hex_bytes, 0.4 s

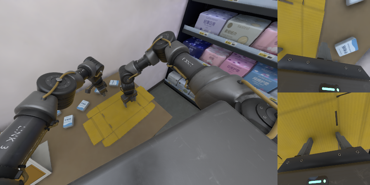R -66 650 387, 0 100 0, 75 0 66, 76. L -270 614 438, 0 100 0, -66 0 75, 0. Base. Camera 664, 0 80 60, 100 0 0

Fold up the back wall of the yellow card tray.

8008018288008008004F28027FA9957FD7FF81BFF8800800800
